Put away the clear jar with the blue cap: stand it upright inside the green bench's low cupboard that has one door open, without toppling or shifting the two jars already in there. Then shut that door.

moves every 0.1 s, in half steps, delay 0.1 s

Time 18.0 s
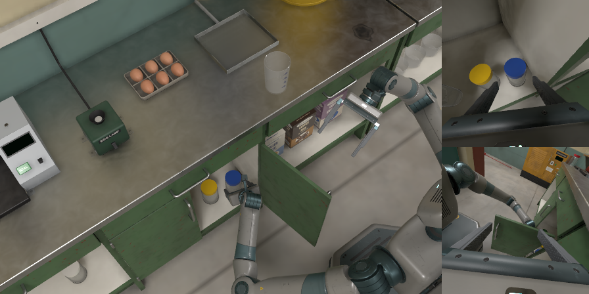C558 R580848464441557442423483561128e673871525 L491963482479576561594500533095e499920356

L508438373497494500500
L499440370499494501500
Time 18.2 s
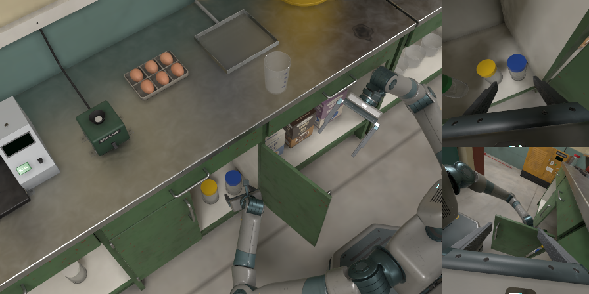C558 R580848464441557442423483561128e673871525 L492958473478576561594500534099e497916348

L488448366499492501500
R501502499500500500478 L477452365500490500504e496424372
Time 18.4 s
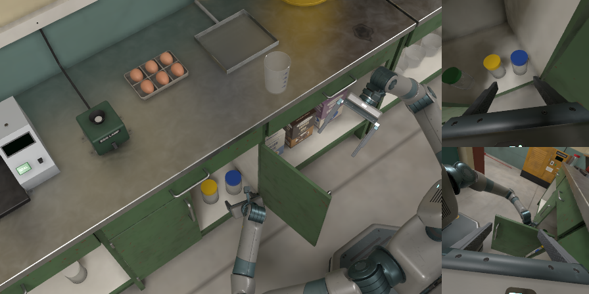C558 R580848464441557442423483561128e673871525 L492952460476576560593500536099e495908334

R496524496502500496500 L466458365499486499500
R491550492502500490460 L457462367500484500500
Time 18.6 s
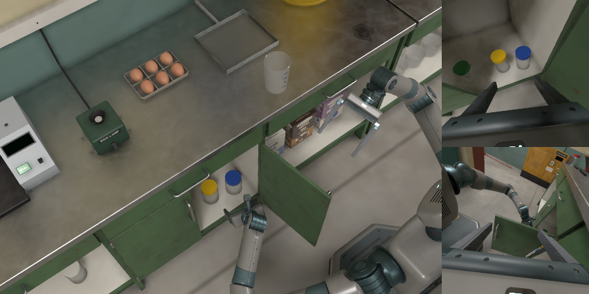C558 R580848464441557442423483561106e673871525 L490949449474576559592500539103e495902323

R482584489504498483462 L448466369500484500500
R475608484506498479460 L441470370500484500504
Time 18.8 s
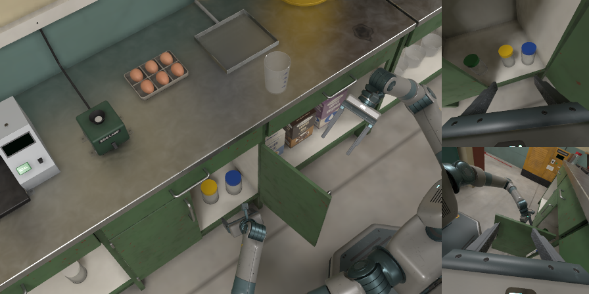C558 R579851464443559443423484561077e673872525 L488946441473576559591500542103e495898318

R468628483509498476464 L437472372500482500500
R464636481510500475471 L433476373500482500500
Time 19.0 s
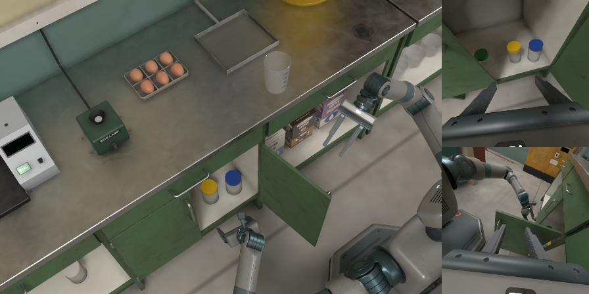C558 R577859463446562443421487561038e671874524 L483944431470576558589500546107e497887308

R456632480511500477500 L432478375500482500500
R449626481510500478491 L431480380500482500500
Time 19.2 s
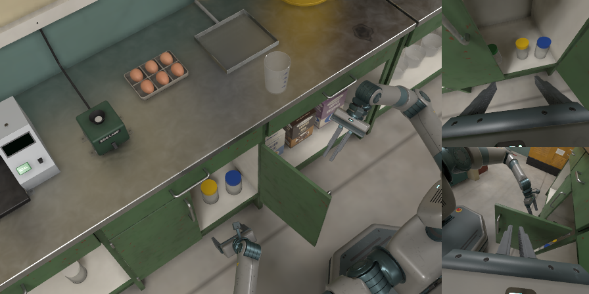C558 R574870461451567444420491560009e669877523 L478942421467576556586500551107e499875299

R444608482510500481500 L437482390500482500500
R444592485508502485500 L442482402501484501503
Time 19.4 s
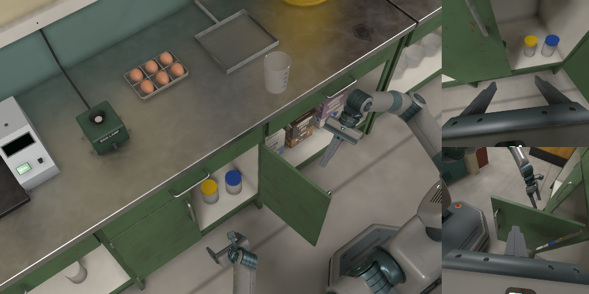C558 R570880460455572446420495560000e665880522 L473941411464576554584500555107e502863294

R448572487506502489500 L453484416501486501500
R457554490506502492500 L460486431
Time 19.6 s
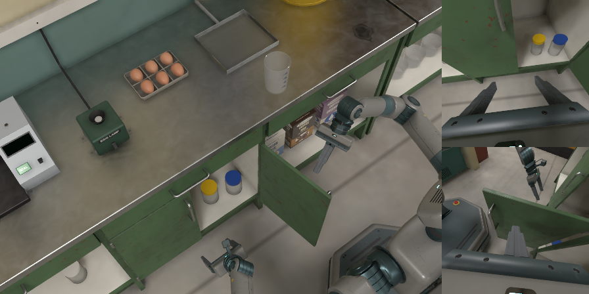C558 R564890458460575448420498560000e658883520 L467939401461576553580500560110e507850289

R471532494 L476490455499494501500
hold
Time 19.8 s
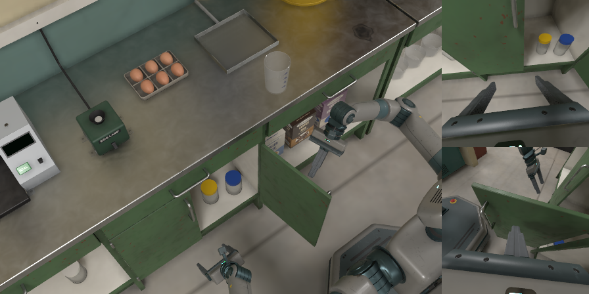C558 R561895457461577449420499560000e655884519 L463939396460575552579500562110e509845288

R494504500
hold
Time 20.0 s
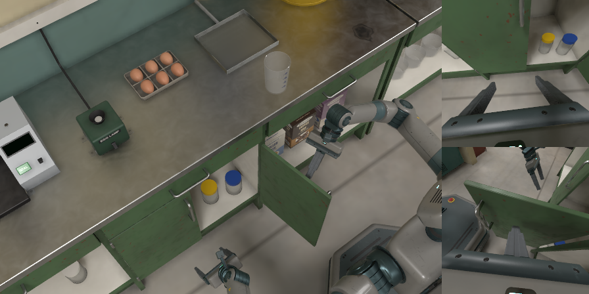C558 R559896457462578450420499560000e655884518 L462938394459576551578500562110e509844288

R500498500500500500500
hold
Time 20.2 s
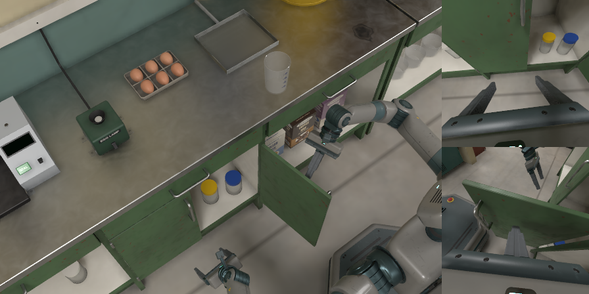C558 R559896457462578450420499560000e654884518 L462938394459576551578500562110e509844288

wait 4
L500498500
hold
hold
R485498484 L501498501
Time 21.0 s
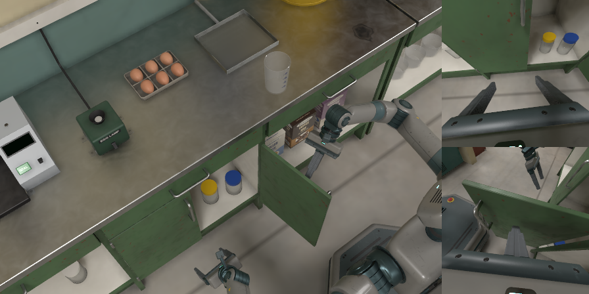C558 R559896457462578450420499560000e654884518 L462938394459576551578500562110e509845288

R467498465501500501500
R447498446502502506500
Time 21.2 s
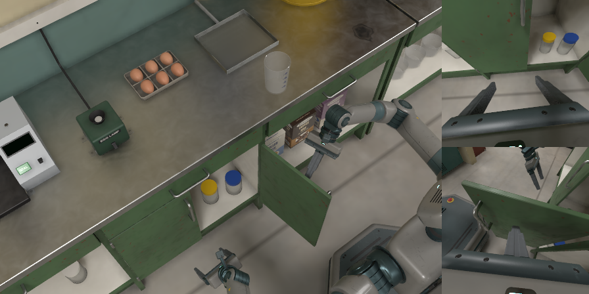C558 R558896456462578450420499560000e654884518 L462938394459576551578501562110e509845288

R432498435503506513500
R416498430506510519500
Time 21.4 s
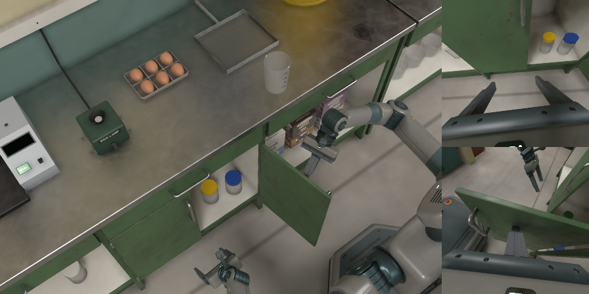C558 R552896451460577451421497561000e647883515 L462939394459576551578501562110e509845288

R398498427507512523500
R386498435510514523500
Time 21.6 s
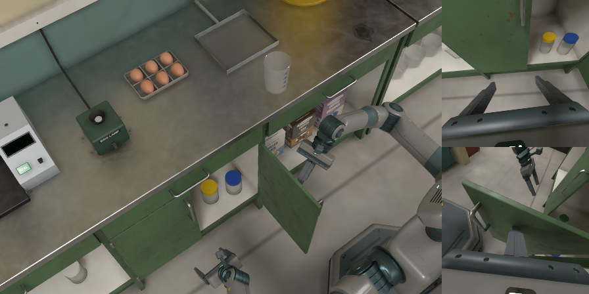C558 R547896446455576453422493563000e645883514 L462939394459576551578501562110e509845288

R377498446513516523500
R369498461514520525500
